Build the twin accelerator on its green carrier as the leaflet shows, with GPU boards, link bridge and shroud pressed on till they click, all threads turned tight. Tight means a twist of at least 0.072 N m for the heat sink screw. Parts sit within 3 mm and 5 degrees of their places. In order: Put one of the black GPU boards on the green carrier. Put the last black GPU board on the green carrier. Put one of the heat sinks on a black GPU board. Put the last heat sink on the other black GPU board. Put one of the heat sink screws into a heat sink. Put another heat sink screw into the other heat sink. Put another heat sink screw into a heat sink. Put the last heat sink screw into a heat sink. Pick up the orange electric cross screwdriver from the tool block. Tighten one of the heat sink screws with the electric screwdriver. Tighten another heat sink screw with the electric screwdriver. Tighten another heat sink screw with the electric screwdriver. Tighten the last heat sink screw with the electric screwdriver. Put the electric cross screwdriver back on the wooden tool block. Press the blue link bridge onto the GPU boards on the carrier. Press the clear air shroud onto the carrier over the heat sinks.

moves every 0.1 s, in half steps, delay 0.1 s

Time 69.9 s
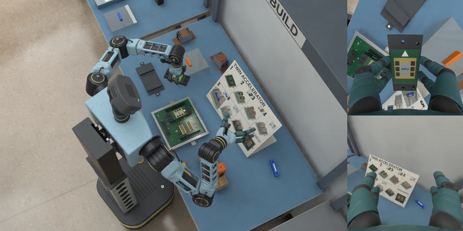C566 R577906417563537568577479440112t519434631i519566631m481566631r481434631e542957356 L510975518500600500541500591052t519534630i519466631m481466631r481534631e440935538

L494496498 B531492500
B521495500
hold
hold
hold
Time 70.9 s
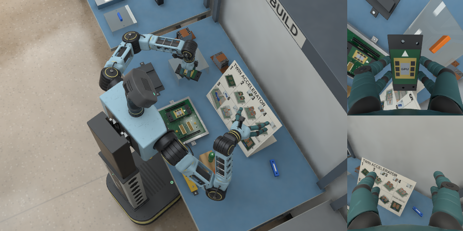C566 R588906422563537568577479440112t519434631i519566631m481566631r481434631e550957360 L521975523500600500541500591052t519534630i519466631m481466631r481534631e448935542

hold
L497500492500508500500
L498502484500516500500
L497506473500526500500
L495508462500536500500
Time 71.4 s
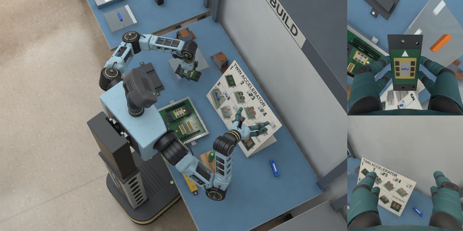C566 R587906422563537568577479440112t519434631i519566631m481566631r481434631e550957360 L521975522500600500544500590052t519534630i519466631m481466631r481534631e449935542

L493512446500550500500
L492514431500564500500
L492518420500576500500
L493520414500584500500
L492522409498588499500
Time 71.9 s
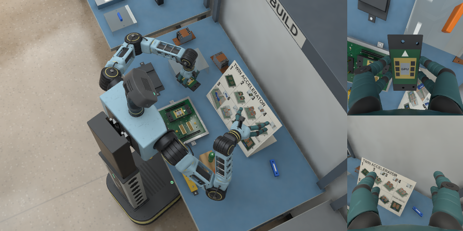C566 R587906422563537568577479440112t519434631i519566631m481566631r481434631e550957360 L520978508500600500578500563052t519534630i519466631m481466631r481534631e453937540

L493522407498588499500
L491520407498588499500
L490520408500588500500
L490520408500590500500
L492522409498590499500
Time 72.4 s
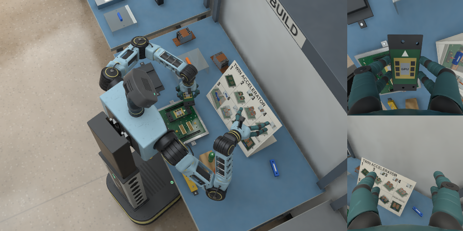C566 R587906422563537568577479440112t519434631i519566631m481566631r481434631e550957360 L519983489499600500600501504052t519534630i519466631m481466631r481534631e461939535

L492522409498588499500
L492522409498588499500
L490522408499588497500
L490522408499588497500
L492524409498588499500
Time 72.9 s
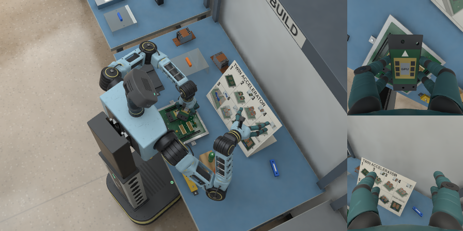C566 R587906422564537568577479440112t519434631i519566631m481566631r481434631e550957360 L518988470500600500582500443052t519534630i519466631m481466631r481534631e470940528

L493528414498582499500
L494536433498566499500
L494542455498544499500
L494532476498524499500
hold
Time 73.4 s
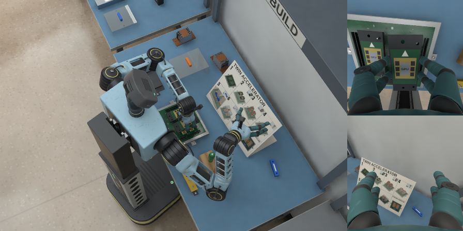C566 R587906422563537568577479440112t519434631i519566631m481566631r481434631e550957360 L518995456500600500547500412052t519534630i519466631m481466631r481534631e476941521

hold
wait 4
L497498501
hold
L497498503
hold
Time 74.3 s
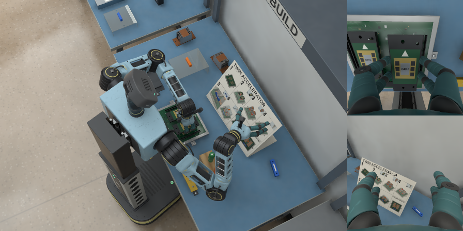C566 R587906422563537568577479440112t519434631i519566631m481566631r481434631e550957360 L517997455500600499543499410052t519534630i519466631m481466631r481534631e477942520

hold
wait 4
L498500499
L499504502502500501500
L501508503
L503512503
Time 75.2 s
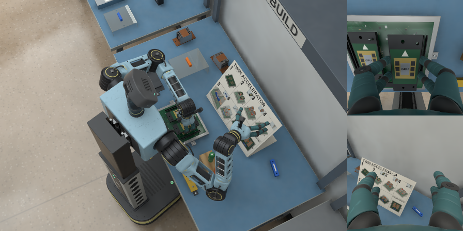C566 R587906422563537568577479440112t519434631i519566631m481566631r481434631e550957360 L517998455499600500543500410052t519534630i519466631m481466631r481534631e476942520

L501512503
L499512502t500481496
L497512501
L496514500
L496514500
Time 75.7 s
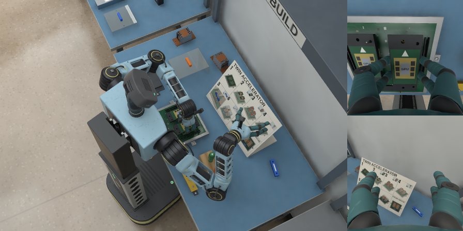C566 R587906422563537568577479440112t519434631i519566631m481566631r481434631e550957360 L518999455499600500543500410052t519534630i519466631m481466631r481534631e476943519

L497514501
L497512501
L497512501
L496512499
L496512499
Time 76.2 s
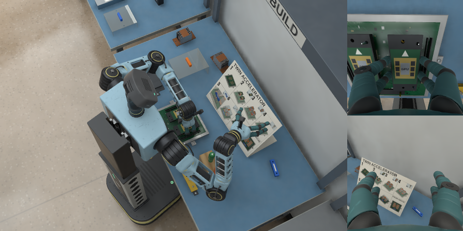C566 R587906422563537568577479440112t519434631i519566631m481566631r481434631e550957360 L518999455499600500543500410052t519534630i519466631m481466631r481534631e476944519

L496512499
L497512501
L497514501
L497518501
L497522501
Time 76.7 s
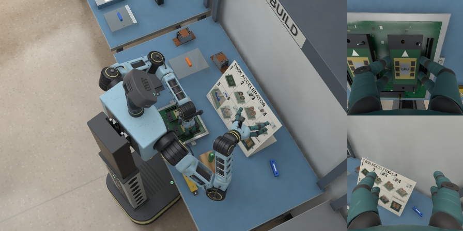C566 R587906422564537568577479440112t519434631i519566631m481566631r481434631e550957360 L518999455500600500543500410052t519534630i519466631m481466631r481534631e476945519

L497524501t500480495
hold
L497498501
hold
hold
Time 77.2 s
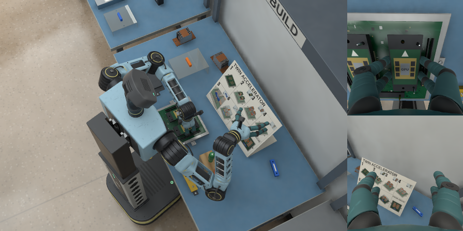C566 R587906422563537568577479440112t519434631i519566631m481566631r481434631e550958360 L518999455499600500543501410052t519534630i519466631m481466631r481534631e476945519

hold
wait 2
L496502500t500489498i500520496m500519496r500481496
Lt500499500i500502500m500502500r500498500
Lt500502500i500498500m500498500r500502500
Lt500503500i500496500m500496500r500503500
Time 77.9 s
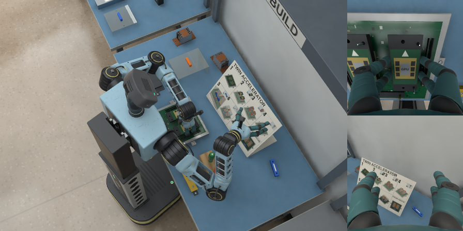C566 R587906422563537568577479440112t519434631i519566631m481566631r481434631e550957360 L518999455499600500543500410055t519536630i519464631m481464631r481536631e476945519

Lt500503500r500503500
hold
Lr500503500
Lt500503500i500499500m500499500r500503500
hold
Lr500504500
Lt500503500
hold
Lt500504500r500504500
Lr500505500
hold
L499500497r500505501
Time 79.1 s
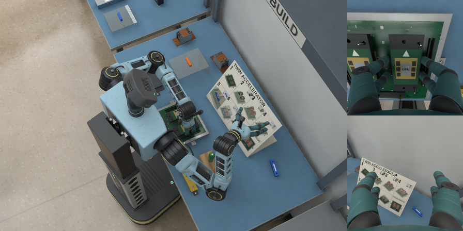C566 R587906422563537568577479440112t519434631i519566631m481566631r481434631e550957360 L518999456499600500543500410060t519538630i519462631m481462631r481537631e476945519

hold
Lt500504501
L499498497t500508501i500496500m500496500r500509500
L497486501t500520500i500486500m500486500r500522499
L498470506t500523499r500524498
L504450523502500494500t500523498m500490500r500525497
L511432545505500491500t500513498r500514498
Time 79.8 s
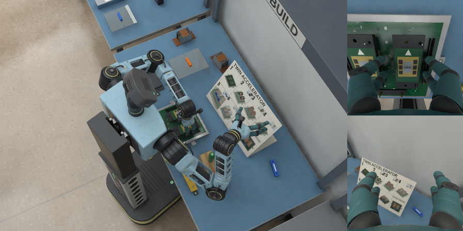C566 R587906422563537568577479440112t519434631i519566631m481566631r481434631e550957360 L518999457500600500543500410088t519554631i519450631m481450631r481553631e476944520

L517422579508500486500t500497500r500498500
L521416607509498482500t500492501r500492501
L524414621510498480500t500493501r500492501
L526414626511496478500t500496501r500495501
L530418627513496477500
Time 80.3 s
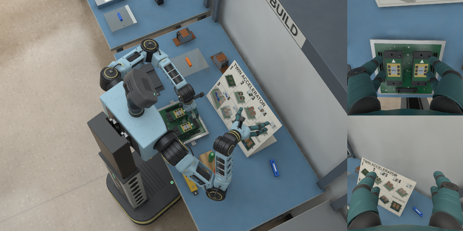C566 R587906422563537568577479440112t519434631i519566631m481566631r481434631e550957360 L523985478513599506544500410090t519554631i519448631m481448631r481554630e467932533

L534424629513496477500
L539436633513498477500
L545450638514498475500
L553468641515496473500
L560484639515496473500
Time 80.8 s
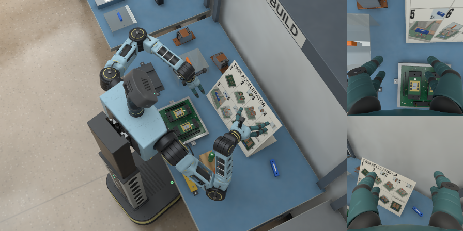C566 R587906422563537568577479440112t519434631i519566631m481566631r481434631e550957360 L532972506529595515546500411089t519553631i519448631m481448631r481553631e454925542

L568502636515496473500
L571518632516496474500
L575536628516496474500
L577548624515496473500
L579558618515496473500
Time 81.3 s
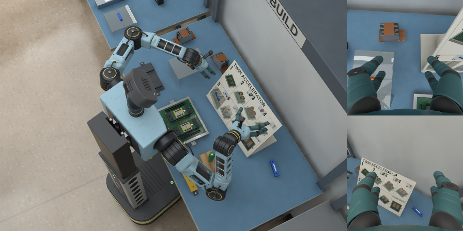C566 R587906422563537568577479440112t519434631i519566631m481566631r481434631e550957360 L547975531542587524548501412089t519553631i519448631m481448631r481553631e451926543

L581564613515498473500
L579568606514498475500
L573568599513498477500
L559558581512498481500
L542544559510498485500
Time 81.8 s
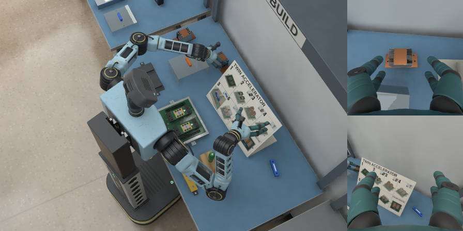C566 R587906422563537568577479440112t519434631i519566631m481566631r481434631e550957360 L565989556556576532550500413089t519553631i519448631m481448631r481553631e458935538

L524526533
hold
hold
hold
hold
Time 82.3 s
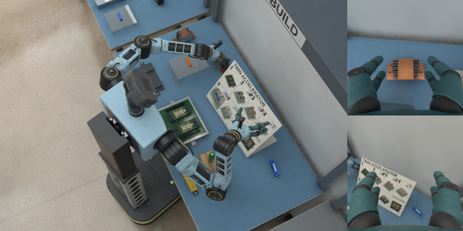C566 R587906422563537568577479440112t519434631i519566631m481566631r481434631e550957360 L568992560558573535551501414089t519553631i519448631m481448631r481553631e461936536

hold
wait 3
L499500497
hold
hold
L496498499
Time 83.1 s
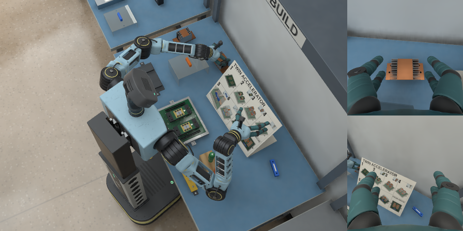C566 R587906422563537568577479440112t519434631i519566631m481566631r481434631e550957360 L568992560559573535551501414089t519553631i519448631m481448631r481553631e461937536

hold
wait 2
L497508501t500498501i500504501m500504501r500496501
L497518501t500493501i500511501m500510501r500489501
L498534499t500497501i500505501m500504501r500495501
L497546501498498499500t500494500i500510500m500510500r500490500
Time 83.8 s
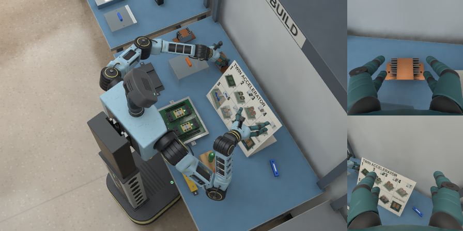C566 R587906422563537568577479440112t519434631i519566631m481566631r481434631e550957360 L568995560559573535550501414078t519548632i519454632m481454632r481546632e461938535

L497550501t500502499i500495499m500496499r500505499
L497546501t500503499m500495499
L496532499m500493499r500506499
Lm500496500r500503500
L496504500m500499500
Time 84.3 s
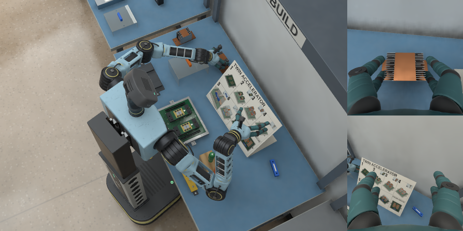C566 R587906422563537568577479440112t519434631i519566631m481566631r481434631e550957360 L568999560558573535551500414084t519550631i519450631m481449631r481550631e463941533

Lt500494500i500507500m500507500r500493500
Lt500488500i500513500m500512500r500488500
Lt500488500m500512500r500488500
Lt500497500i500506500m500506500r500495500
Lt500484499i500527497m500526498r500474498
Lt500470494i500547487m500546488r500454488
Lt500463491i500555480m500554481r500446481
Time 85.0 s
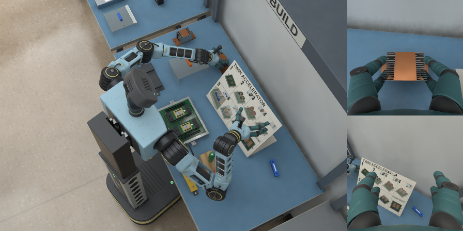C566 R587906422563537568577479440112t519434631i519566631m481566631r481434631e550957360 L568999560558573535551500414069t519543631i519457631m481457631r481543631e463941533

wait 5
L495498502
hold
hold
hold
L497484501
L496468500
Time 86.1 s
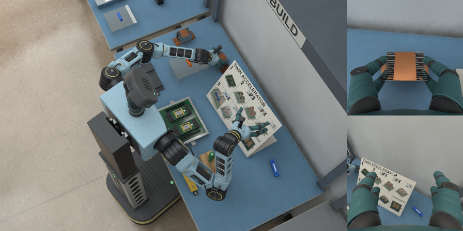C566 R587906422563537568577479440112t519434631i519566631m481566631r481434631e550957360 L568999560558574535551500414069t519542631i519457631m481457631r481542631e463941533

L495438496501502498500
L488414487501506498500
L471394465501518498500
L451388443500530500500
L433394423500542500500
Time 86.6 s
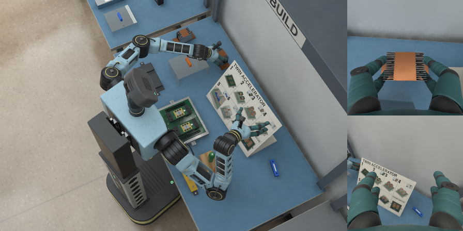C566 R587906422563537568577479440112t519434631i519566631m481566631r481434631e550958360 L565988556561573531544500410069t519542631i519457631m481457631r481542631e455935540

L423404410498548499500
L416412401498552499500e412458534
L415414398498554499500e415458527
L416420395500556500500e422462519
L417428388500558500500e428466513
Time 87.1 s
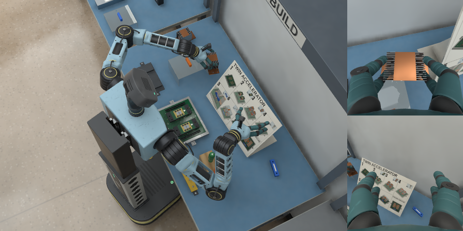C566 R587906422563537568577479440112t519434631i519566631m481566631r481434631e550958360 L549970536568573507511500401069t519542631i519457631m481457631r481542631e436926547

L419440383500562500500
L421454377497564501500
L426472371497564501500
L432490364497564501500
L437510362500564500500
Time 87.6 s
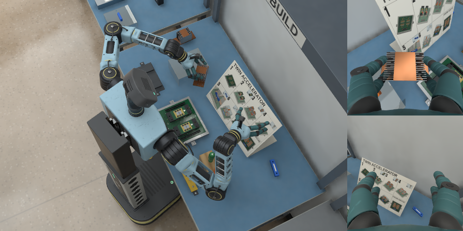C566 R587906422563537568577479440112t519434631i519566631m481566631r481434631e550957360 L533961510565573478467500405069t519542631i519457631m481457631r481542631e425923548

L444528361498564499500
L452544364498562499500
L458556366497560501500
L463564368498556499500e555532491
L465568369498556499500
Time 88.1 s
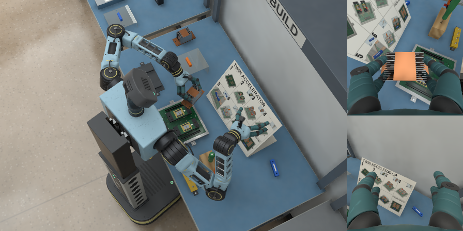C566 R587906422563537568577479440112t519434631i519566631m481566631r481434631e550957360 L524971482549573453431500428069t519542631i519457631m481457631r481542631e431929547

L464572370498554499500
L466570377500552500500
L472564399500542500500
L479554427500530500500
L486536458498518499500
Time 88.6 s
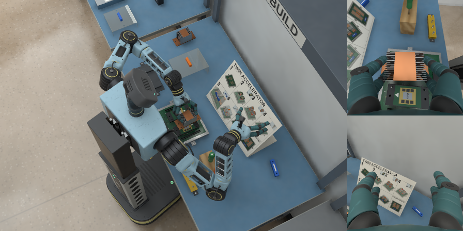C566 R587906422564537568577479440112t519434631i519566631m481566631r481434631e550957360 L518984460532573440412500452069t519542631i519457631m481457631r481542631e442936544

hold
hold
L494498498
hold
hold
hold
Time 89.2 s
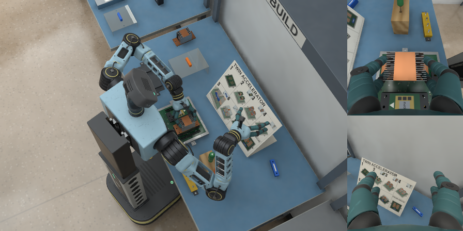C566 R587906422563537568577479440112t519434631i519566631m481566631r481434631e550957360 L517988456529573438410499457069t519542631i519457631m481457631r481542631e445939542

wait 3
L497498501
L497504501502500501500
L497508501
L497510501
L497510501503500499500
L496512500
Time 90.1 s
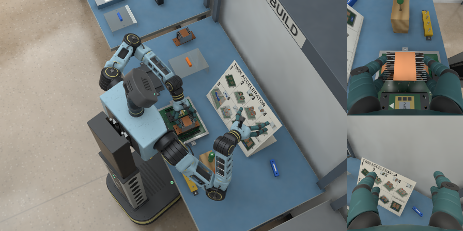C566 R587906422563537568577479440112t519434631i519566631m481566631r481434631e550957360 L517990457528573438410499457069t519542631i519457631m481457631r481542631e446939542

L496512500
L496512500500500500500
L497512501
L497512501
L497510501
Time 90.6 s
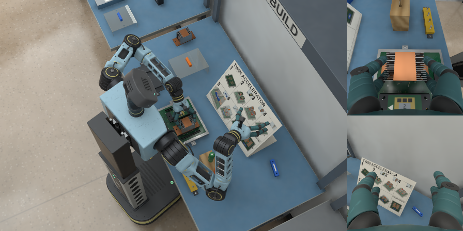C566 R587906422563537568577479440112t519434631i519566631m481566631r481434631e550957360 L517993457529574439410500457069t519542631i519457631m481457631r481542631e446941541

L496508500
hold
L497498501500500500500
hold
hold
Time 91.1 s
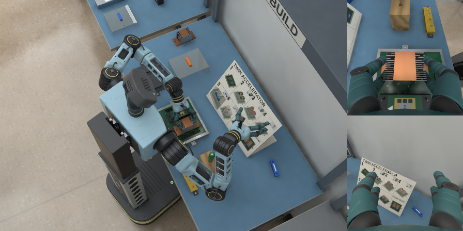C566 R587906422563537568577479440112t519434631i519566631m481566631r481434631e550958360 L517993457529574439410500457069t519542631i519457631m481457631r481542631e445941541

hold
hold
hold
L497496501
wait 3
L497500501t500471495i500546487m500545487r500456488
Lt500489500i500518499m500518499r500482499
Lt500501500i500499500m500499500r500501500
Lt500503500i500497500m500497500r500503500
Lt500504500i500495500m500495500r500504500
Lt500506500i500494500m500494500r500505500
Li500496500m500496500r500505500
